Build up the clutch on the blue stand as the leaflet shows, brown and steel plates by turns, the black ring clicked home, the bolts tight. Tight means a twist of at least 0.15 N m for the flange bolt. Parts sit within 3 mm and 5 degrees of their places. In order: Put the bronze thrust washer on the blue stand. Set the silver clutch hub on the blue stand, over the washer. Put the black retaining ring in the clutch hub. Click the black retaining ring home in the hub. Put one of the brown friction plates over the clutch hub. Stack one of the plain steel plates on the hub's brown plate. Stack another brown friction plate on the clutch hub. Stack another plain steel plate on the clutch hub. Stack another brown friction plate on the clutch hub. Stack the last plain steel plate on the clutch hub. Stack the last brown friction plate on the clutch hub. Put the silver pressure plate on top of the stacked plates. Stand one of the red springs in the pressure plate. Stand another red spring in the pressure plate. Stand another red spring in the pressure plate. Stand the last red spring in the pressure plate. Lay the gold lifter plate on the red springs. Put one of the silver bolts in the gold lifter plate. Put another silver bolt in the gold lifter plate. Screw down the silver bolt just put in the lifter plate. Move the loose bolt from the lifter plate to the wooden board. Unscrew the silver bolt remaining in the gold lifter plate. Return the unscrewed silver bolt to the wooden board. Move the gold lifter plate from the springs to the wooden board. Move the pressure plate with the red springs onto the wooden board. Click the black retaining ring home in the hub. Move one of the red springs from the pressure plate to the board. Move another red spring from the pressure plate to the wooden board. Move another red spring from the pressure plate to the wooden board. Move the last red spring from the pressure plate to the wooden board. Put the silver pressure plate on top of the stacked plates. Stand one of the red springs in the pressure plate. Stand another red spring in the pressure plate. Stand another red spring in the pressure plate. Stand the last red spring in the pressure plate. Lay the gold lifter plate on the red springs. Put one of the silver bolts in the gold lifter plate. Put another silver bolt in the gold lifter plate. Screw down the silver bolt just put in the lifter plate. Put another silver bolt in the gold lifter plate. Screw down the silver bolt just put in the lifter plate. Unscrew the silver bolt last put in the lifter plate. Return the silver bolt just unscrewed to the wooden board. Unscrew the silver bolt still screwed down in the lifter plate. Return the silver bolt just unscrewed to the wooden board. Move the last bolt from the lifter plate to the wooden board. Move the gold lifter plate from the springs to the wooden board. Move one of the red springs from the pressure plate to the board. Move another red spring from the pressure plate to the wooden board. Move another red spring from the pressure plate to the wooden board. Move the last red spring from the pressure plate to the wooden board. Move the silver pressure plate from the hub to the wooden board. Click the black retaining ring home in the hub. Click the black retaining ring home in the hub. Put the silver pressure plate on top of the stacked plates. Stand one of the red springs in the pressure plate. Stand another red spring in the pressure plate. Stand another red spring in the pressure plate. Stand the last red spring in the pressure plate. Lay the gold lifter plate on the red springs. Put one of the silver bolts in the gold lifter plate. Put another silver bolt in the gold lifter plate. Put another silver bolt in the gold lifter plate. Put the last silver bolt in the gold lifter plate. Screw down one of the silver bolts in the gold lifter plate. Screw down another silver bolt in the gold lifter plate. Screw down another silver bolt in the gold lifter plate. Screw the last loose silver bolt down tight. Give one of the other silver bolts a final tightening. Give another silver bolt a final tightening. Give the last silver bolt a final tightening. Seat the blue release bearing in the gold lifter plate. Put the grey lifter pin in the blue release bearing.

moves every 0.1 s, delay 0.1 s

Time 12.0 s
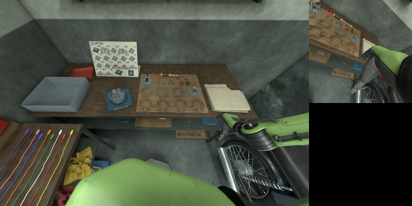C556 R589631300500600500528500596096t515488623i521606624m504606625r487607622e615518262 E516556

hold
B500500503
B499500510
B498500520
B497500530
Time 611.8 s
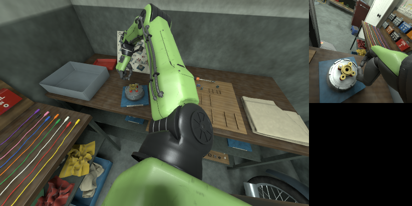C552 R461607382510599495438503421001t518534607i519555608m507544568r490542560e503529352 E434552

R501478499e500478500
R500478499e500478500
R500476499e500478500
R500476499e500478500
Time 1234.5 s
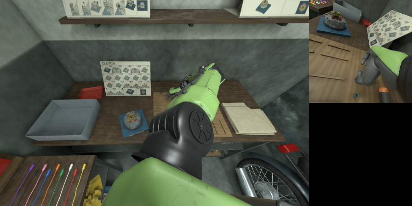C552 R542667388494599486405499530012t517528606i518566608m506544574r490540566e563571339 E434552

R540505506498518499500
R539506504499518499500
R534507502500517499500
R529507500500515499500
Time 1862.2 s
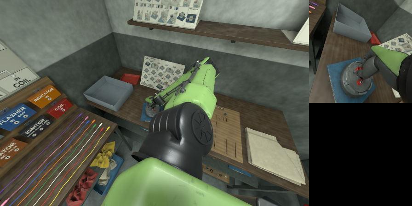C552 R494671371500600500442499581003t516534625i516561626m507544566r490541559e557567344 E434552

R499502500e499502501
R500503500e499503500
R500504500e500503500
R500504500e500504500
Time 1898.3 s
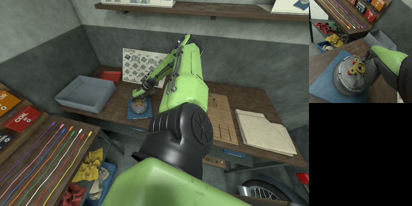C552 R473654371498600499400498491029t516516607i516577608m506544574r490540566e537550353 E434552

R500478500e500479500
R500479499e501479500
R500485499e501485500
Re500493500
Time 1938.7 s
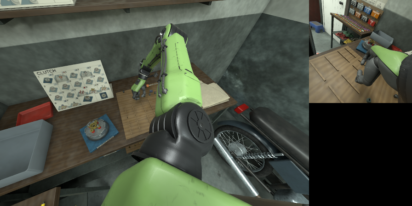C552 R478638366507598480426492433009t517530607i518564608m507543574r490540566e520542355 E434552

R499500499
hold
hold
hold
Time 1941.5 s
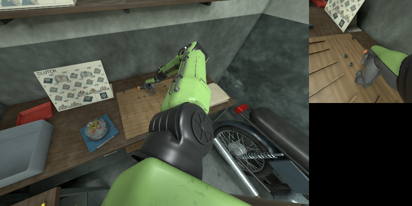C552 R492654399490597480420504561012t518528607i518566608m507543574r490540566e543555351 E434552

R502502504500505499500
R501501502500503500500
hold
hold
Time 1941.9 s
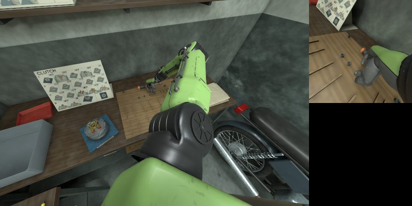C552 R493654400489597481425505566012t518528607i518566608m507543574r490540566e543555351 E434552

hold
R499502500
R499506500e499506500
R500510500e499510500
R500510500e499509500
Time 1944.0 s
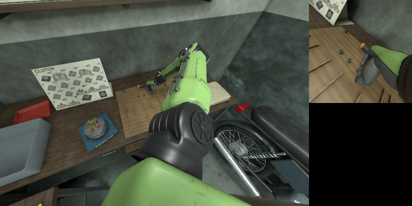C552 R493658400489599487433503574012t518528607i518566608m507543574r490540566e545556351 E434552

R500503499502503499500
R500502499502502500500
R500500500501501500500
hold
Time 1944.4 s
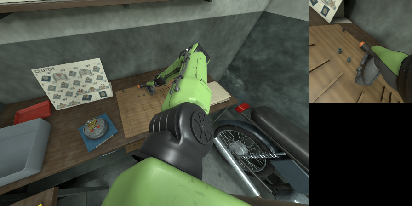C552 R493659400490599490436501577012t518528607i518566608m507543574r490540566e545557351 E434552

hold
hold
R500500499t500505500i500495500
hold
Ri500495500
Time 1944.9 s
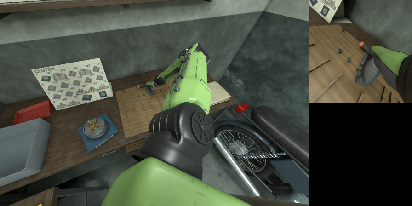C552 R493659400490599490436501577009t518530607i518564608m507543574r490540566e545557351 E434552

Rt500502500i501494500
hold
Rt500502500i501494500
Rt500503500i501494500
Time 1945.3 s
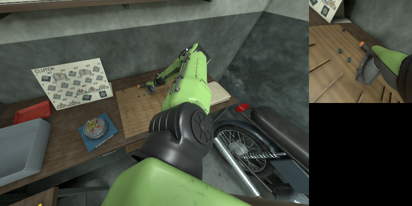C552 R493659400490599490436501577002t518533607i519558608m507543574r490540566e545557351 E434552

Rt500499499i500499499
Rt500502497i500497497m500500498r500500499
Rm500500497r500500497
Rt501504498i501495498m500500497
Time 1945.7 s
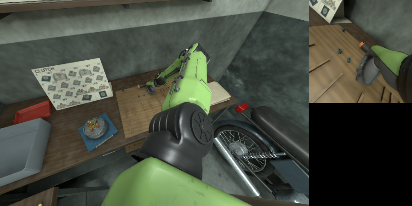C552 R493659400490599490436501577002t517533606i519556608m507544573r490540565e545557351 E434552

Rt501504498m500500497r500500497
Rm500500497r500500497
Rm500500497
Ri501494497m500500497r500500497
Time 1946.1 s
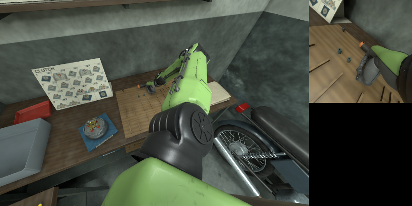C552 R493659400490599490436501577002t518534606i519557608m507544569r490540561e545557351 E434552

R500498500
R500492500m500500497r500501497e500492500
R500487499e500487500
R500486499m500500497r500501498e500487500
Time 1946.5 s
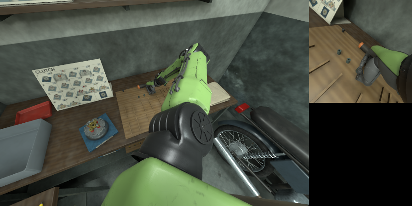C552 R493659400490599490436501577001t518534606i519556608m507544566r490541558e545557350 E434552

R500492499e500492500
hold
Rm500501499r500502499
hold
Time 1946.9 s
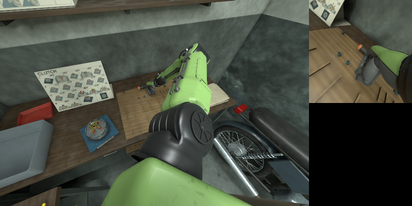C552 R493659400490599490436501577001t518534606i519556608m507544564r490541556e545557351 E434552

hold
hold
hold
hold
R500498500
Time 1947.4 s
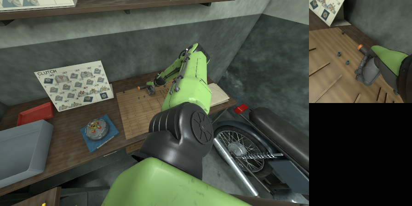C552 R493659400490599490436501577002t518534606i519556608m507545563r490543556e545557351 E434552

R500492500e500492500
R500483499e500484500
R500476499e500478500
R500472499e498476501
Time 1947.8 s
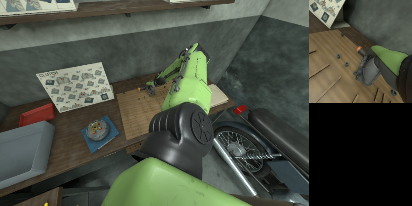C552 R493659400490599490436501577002t518534606i519556608m507545563r490543556e545558351 E434552

R500472499e498476501
R501473498e499477500
R502475498e500478500
R502475498e500478500
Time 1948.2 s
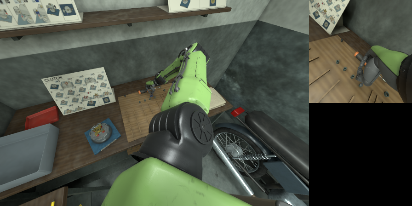C552 R493659401490599489436502577002t518534606i519556608m507545563r490543556e545557351 E434552

R502478497e501479499
R501484498e502484499
hold
hold
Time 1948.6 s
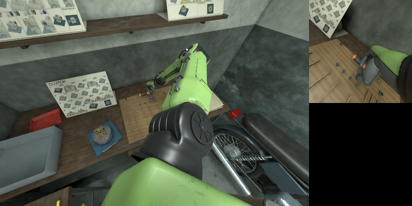C552 R493659400490599490436501577002t518534606i519556608m507545563r490543556e545557351 E434552

hold
hold
hold
R500499499 B502500499
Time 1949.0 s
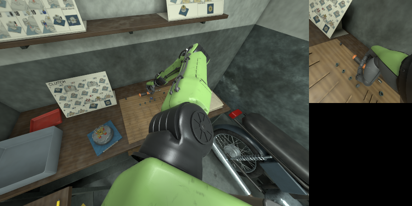C552 R493659400490599490436501577002t518534606i519556608m507545563r490543556e545557350 E434552

B512500498
B528500495
B541500493
Rt499503498 B545500492
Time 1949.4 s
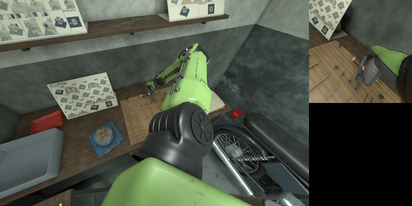C552 R492659401489599490436501577002t518534606i519556608m507545563r490543556e545557351 E434552

B541500492
B530500494
B514500498
B501500508
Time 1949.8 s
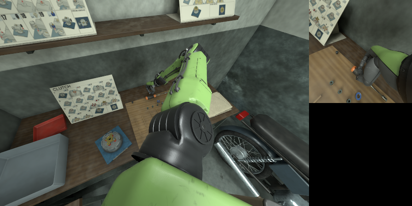C552 R494660400490599490436502577001t518534606i519556608m507545563r490543556e548556349 E434552

B496500524
R500499498 B496500541
R495500500 B496500555
B495500564
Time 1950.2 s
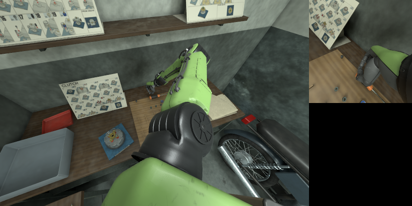C552 R493659400489599490436501577001t518534606i519556608m507545563r490543556e547557350 E434552

B494499568
R501499498 B494500568
B494500563
B495500553
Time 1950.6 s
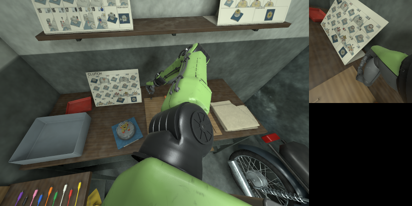C552 R493659400490599490436501577001t518534606i519556608m507545563r490543556e547556350 E434552

R500500501 B497500540
B498500525
R502500500
R503500499
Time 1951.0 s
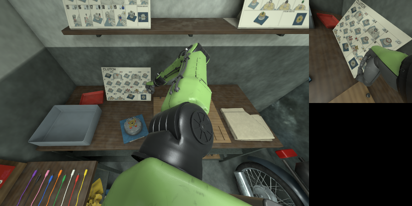C552 R493659400490599490436502577001t518534606i519556608m507545563r490543556e546556350 E434552

hold
hold
hold
hold
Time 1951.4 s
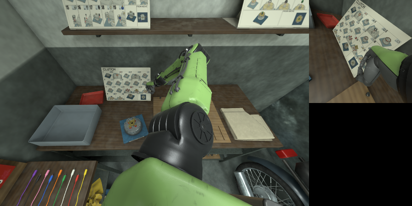C552 R493659400490599490436501577001t518534606i519556608m507545563r490543556e545557351 E434552

R500499500
hold
hold
hold
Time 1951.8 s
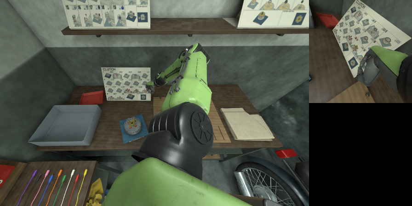C552 R493659400490599490436501577001t518534606i519556608m507545563r490543556e545557351 E434552

R492501491500498500500
R484502482500497500500
R478502473500495500500
R474501466500494500500
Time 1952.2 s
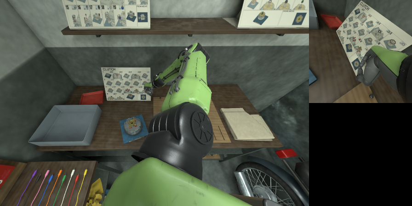C552 R489660395490599490434501575001t518534606i519556608m507545563r490543556e545556351 E434552

R472499461501494501500
R472497459501493501500
R474495457500493500500
R476493457500493500500
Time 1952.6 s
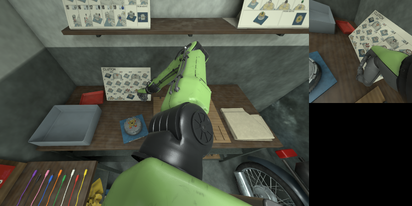C552 R477659378491599490427500568001t518534606i519556608m507545563r490543556e543555351 E434552

R477491456500493501500
R479488456500493501500
R481486456501493501500
R483484456500493500500
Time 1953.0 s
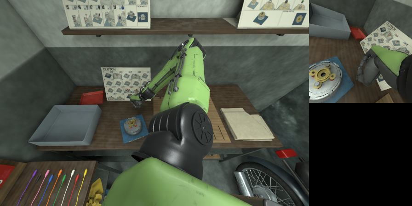C552 R468655359491599490420499560001t518534606i519556608m507545563r490543556e540553352 E434552

R485482456500493500500
R487481457500493501500
R489481461500493501500
R492482467500494501500
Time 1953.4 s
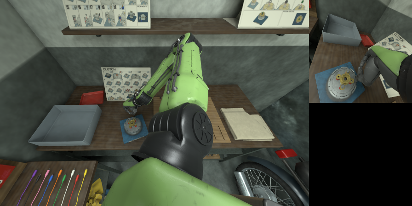C552 R462647341491599489414498552001t517534606i519556608m507545563r490543556e536549354 E434552

R495486475500495500500
R496490482499497500500
R498494488499498500500
R499496494
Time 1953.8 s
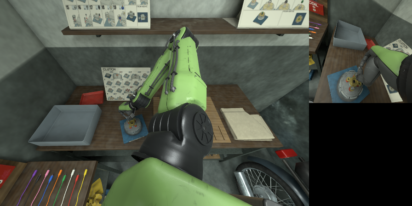C552 R459642331492599489411498546001t517534606i519556608m507545563r490543556e531545354 E434552

R500498497
hold
hold
hold
R500504500e501505500
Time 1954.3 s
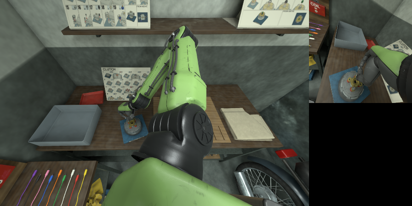C552 R459641329492599489411498546001t517534606i519556608m507545563r490543556e530544354 E434552

R500512500e501513500
R500520500e501519500
R499525500e501523500
R499529499e502524500
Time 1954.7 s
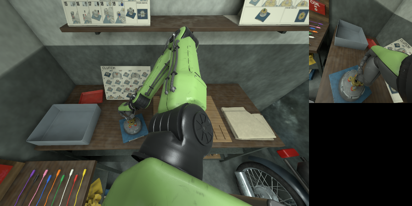C552 R459641330492599489411498546001t517534606i519556608m507545563r490543556e531544354 E434552

R499527499e501524500
R498524499e500522500
R498524498e500522500
R498523498e500522500
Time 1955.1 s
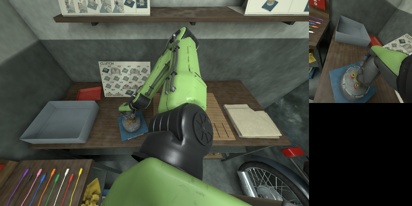C552 R460642330492599488411499545001t517534606i519556608m507545563r490543556e531545354 E434552

R498521498e499521500
R498514499e498516500
hold
hold
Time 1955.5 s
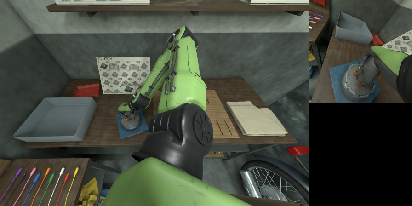C552 R459641329492599488411498546001t517534606i519556608m507545563r490543556e530544354 E434552

R500500500
hold
hold
hold
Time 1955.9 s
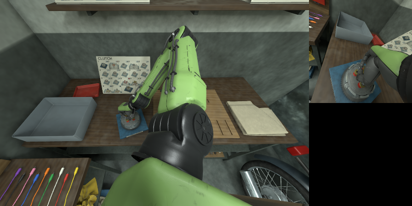C552 R459641330492599489411498546001t517534606i519556608m507545563r490543556e530544355 E434552

hold
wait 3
R500500499
R501500499
R501500499501501500500
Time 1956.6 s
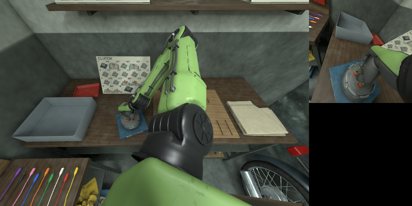C552 R459641329492599489411498546001t517534606i519556608m507545563r490543556e530544354 E434552

R501500500
R501500500500501500500
hold
hold
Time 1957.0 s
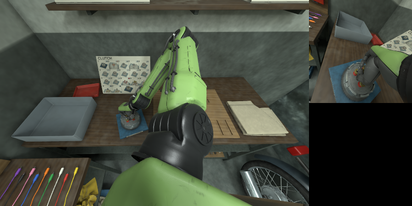C552 R460641329492599489412498547001t517534606i519556608m507545563r490543556e531544354 E434552

hold
R500500500
R500501500
R500503500
R500504500t501503499
R500504500
R500504500
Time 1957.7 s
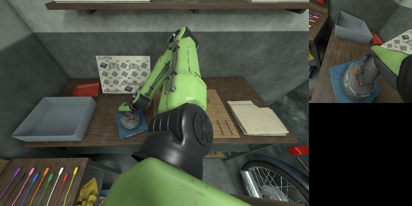C552 R460641329492599489412498547001t518534606i519556608m507545563r490543556e531544354 E434552

R500504499
R499504499
R499504500
R500503500
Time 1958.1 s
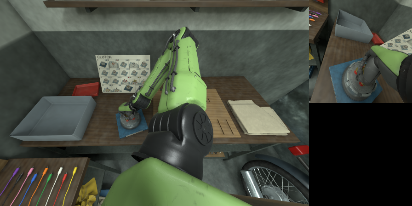C552 R460641329492599489412498547002t518533607i519556608m507545563r490543556e531544354 E434552

R500502500
R500502500
hold
hold
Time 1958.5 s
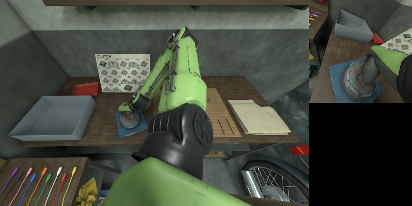C552 R459641329492599489412498547002t518534607i519556608m507545563r490543556e531544354 E434552

Rt500503498i501496497m500500501r500499501
hold
hold
R500501499500499500500m500500502r500500502
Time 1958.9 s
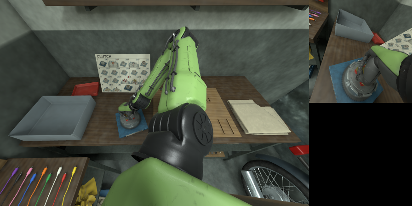C552 R460641329492599489412498547002t518534607i519556608m507545564r490542556e531544354 E434552

R500502499500498500500t500502499i500497498m500500501r500500501
Rt500501500i500499500
Rt500499500i500501500m500500499r500500499
Rt500497500i500502500
Rt500495502i500504500
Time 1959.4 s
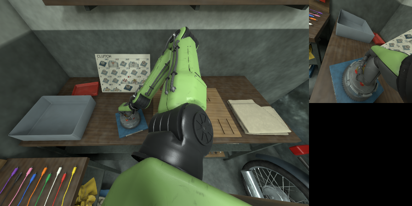C552 R459641329492599489411498545002t518534606i519556608m507545565r490542557e531544354 E434552

Rt500495501i500505500
Rt500498500i499506500m500499504r500499504
Rt500500499m500499507r500498506
Rm500499507r500498506
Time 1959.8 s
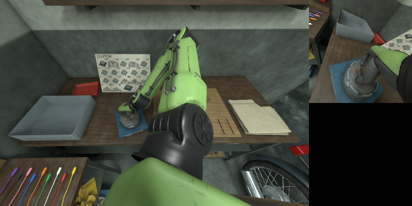C552 R460641329492599489411498545010t518528607i519562608m507544565r490542557e531545354 E434552

Rm500500506r500499505
hold
Rr500500502
Rr500500501
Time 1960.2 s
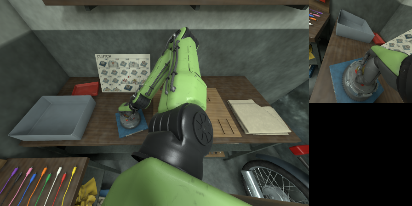C552 R460641329492599489411498545010t518529607i518564608m507543574r490540565e531545354 E434552

Rr500500501
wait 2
R500495500502503501500
R499489500505505502500t499499500i499502500
R494483503507503503500
R487480510509500504500
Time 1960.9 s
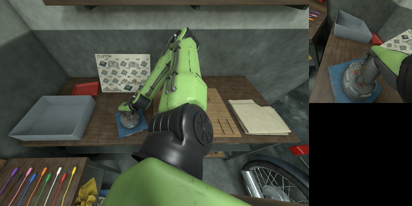C552 R459639329490599492413495548010t518529607i518565608m507543574r490540566e532545354 E434552

R477484523507496504500t500499500
R472491535503493505500
R478500541500492504500
R489508541498492502500
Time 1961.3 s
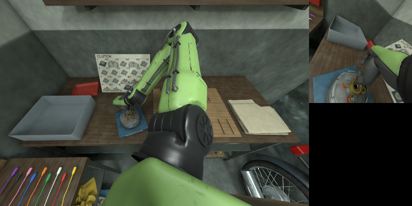C552 R450633339484599501411485543012t517528607i517566608m507543574r490540566e530541354 E434552

R500514540497492500500
R509517539496493500500
R518520537495493499500
R526521536495493499500
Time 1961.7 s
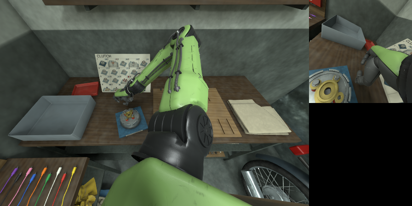C552 R449638356483598495407486533012t517528607i517566608m507543574r490540566e534544354 E434552

R533520535495494499500
R538519533496494498500
R541516531497495498500
R544513528497495499500
